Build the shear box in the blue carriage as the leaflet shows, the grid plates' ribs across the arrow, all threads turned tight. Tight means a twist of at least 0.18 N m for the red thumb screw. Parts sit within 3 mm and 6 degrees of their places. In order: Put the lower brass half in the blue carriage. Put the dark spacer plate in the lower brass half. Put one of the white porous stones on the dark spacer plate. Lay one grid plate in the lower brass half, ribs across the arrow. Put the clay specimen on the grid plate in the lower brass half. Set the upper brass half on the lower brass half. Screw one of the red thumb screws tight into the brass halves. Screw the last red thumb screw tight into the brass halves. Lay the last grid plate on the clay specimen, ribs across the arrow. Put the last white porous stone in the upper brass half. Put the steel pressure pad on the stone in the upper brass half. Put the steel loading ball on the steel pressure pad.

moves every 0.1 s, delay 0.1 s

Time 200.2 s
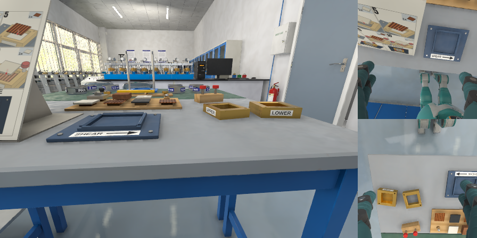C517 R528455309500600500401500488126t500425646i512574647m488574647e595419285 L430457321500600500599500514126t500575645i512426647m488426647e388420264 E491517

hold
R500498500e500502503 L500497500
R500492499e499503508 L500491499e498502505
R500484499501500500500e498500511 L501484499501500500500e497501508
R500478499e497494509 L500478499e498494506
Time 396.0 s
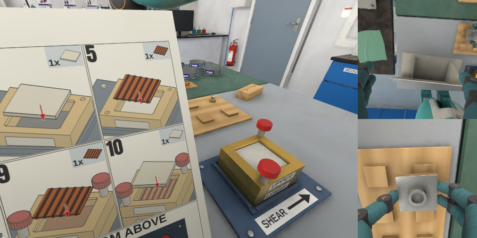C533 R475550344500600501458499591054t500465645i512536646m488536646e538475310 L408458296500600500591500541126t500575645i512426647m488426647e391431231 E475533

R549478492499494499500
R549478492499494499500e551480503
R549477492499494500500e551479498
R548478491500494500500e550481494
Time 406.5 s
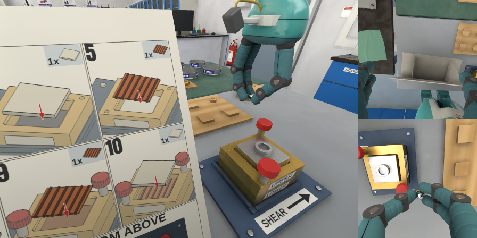C533 R532530311500600500462500593004t500490645i512510646m488514647e603455298 L407458296500600500591500541126t500575645i512426647m488426647e391431231 E475533

R502517459500500500500
R502518468
R501513480
R500509490
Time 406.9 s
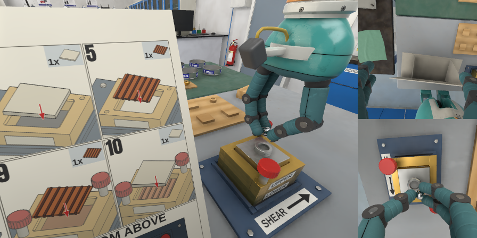C533 R532537295500600500462500593005t500490645i512510646m488514646e604457298 L408458296500600500591500541126t500575645i512426647m488426647e391431231 E475533

R500505496
hold
hold
hold
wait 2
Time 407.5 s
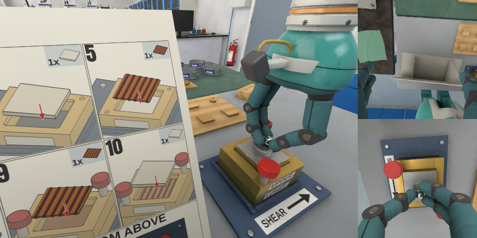C533 R532539293500600500462500593005t500490645i512510646m488514646e603458298 L408458296500600500591500541126t500575645i512426647m488426647e391431231 E475533

R500501501
R500502501
R500503500
R500504500
R499505500
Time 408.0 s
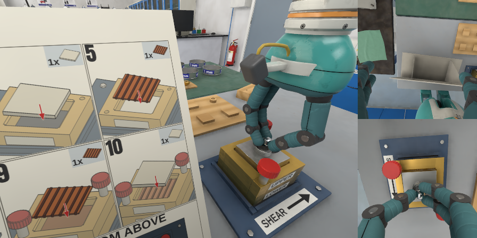C533 R532540294500600500462500593005t500490645i512510646m488514646e603459299 L408458296500600500591500541126t500575645i512426647m488426647e391431231 E475533

R499504500t500505498i500497499m500494498
R501499500t500502499i500499500m500499500
R501499499t500499500i500502501m500502501
Rt500498500i500503500m500503500
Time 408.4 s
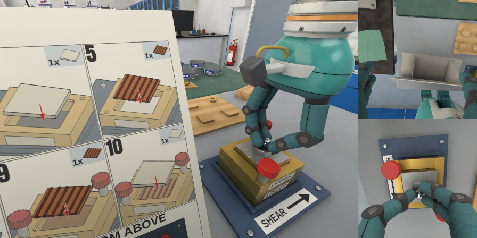C533 R532540294500600500462500593006t500489645i512510646m488514647e603459299 L407458296500600500591500541126t500575645i512426647m488426647e391431231 E475533

Rt500497500i500504500m500504500
Rt500496500i500505500m500505500
Rt500494500i500507500m500506500
Rt500494500i500507500m500502500
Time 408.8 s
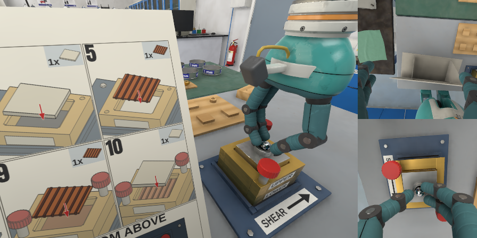C533 R532540294500600500462500593015t500484645i512515646m488519647e603459299 L408458296500600500591500541126t500575645i512426647m488426647e391431231 E475533

hold
Ri500502500
hold
R500497500
R500492500t500495500i500504500m500504500
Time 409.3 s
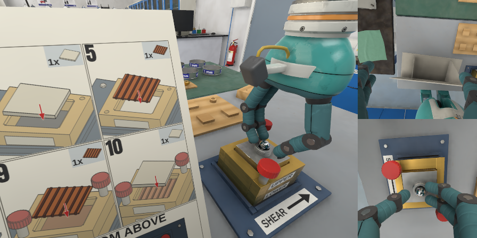C533 R532540294500600500462500593022t500480645i512520646m488519646e603459299 L408458296500600500591500541126t500575645i512426647m488426647e391431231 E475533

R500483500t500491500i500508500m500509500
R500475500
R500467500
R500463500
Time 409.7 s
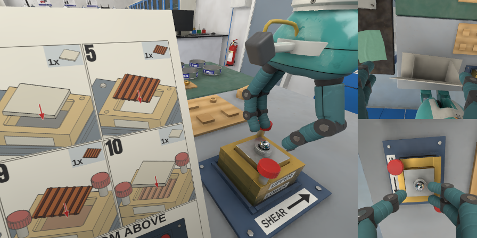C533 R532533294500600500462500593035t500473645i512525646m488526647e604455297 L408458296500600500591500541126t500575645i512426647m488426647e391431231 E475533

R500463500
R500465500i500501500
R500473499
R500483500
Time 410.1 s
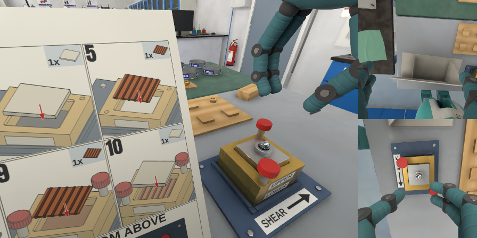C533 R532517294500600500462500593039t500471645i512527646m488528647e606448294 L408458296500600500591500541126t500575645i512426647m488426647e391431231 E475533

R500492500
hold
hold
hold
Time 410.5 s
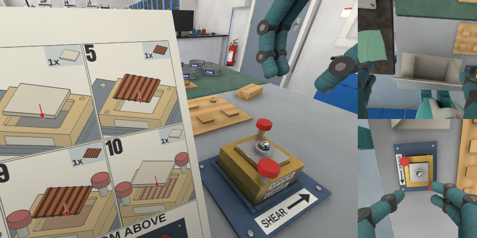C533 R532513294500600500462500593040t500471645i512528646m488528647e607446294 L408458296500600500591500541126t500575645i512426647m488426647e391431231 E475533

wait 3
R500501501
hold
R500500500
hold
hold
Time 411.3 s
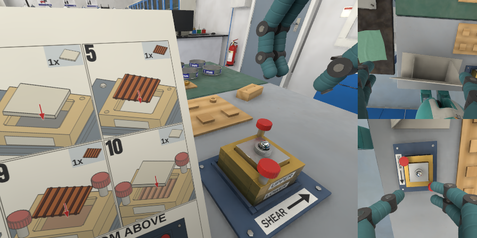C533 R532513294500600500462500593040t500471645i512528646m488528647e607446294 L408458296500600500591500541126t500575645i512426647m488426647e391431231 E475533

hold
hold
hold
hold
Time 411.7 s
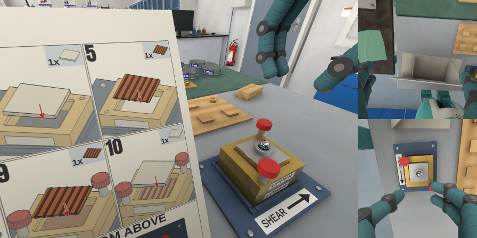C533 R532513294500600500462500593040t500471645i512528646m488528647e607446294 L408458296500600500591500541126t500575645i512426647m488426647e391431231 E475533

hold
hold
hold
hold
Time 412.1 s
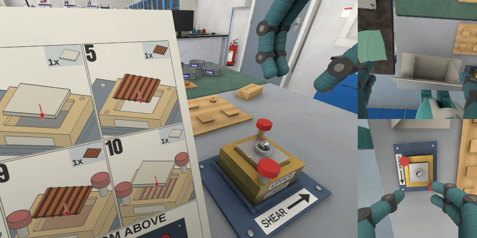C533 R532513294500600500462500593040t500471645i512528646m488528647e607446294 L408458296500600500591500541126t500575645i512426647m488426647e391431231 E475533

done
